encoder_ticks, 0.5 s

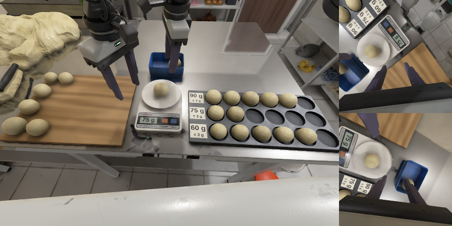R joints 109 9 -110 64 -69 76 -48, 586 -39 97, 13 7 -99, 98 14 14, 64. L joints 115 27 -110 97 -68 80 -64, 459 106 102, 0 0 -100, -79 61 0, 64. Torso joints 282. Base. Head -4 56. Camera 141 -5 418, 56 -4 -83, -7 -100 0
3284,2155,795,2775,1258,2910,1501,64,3360,2357,801,3147,1270,2963,1323,64,282,0,0,2048,2003,2685

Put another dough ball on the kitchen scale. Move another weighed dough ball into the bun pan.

3315,2133,829,2883,1297,2979,1421,64,3406,2594,752,3294,1228,2990,1238,64,282,0,0,2048,2003,2684
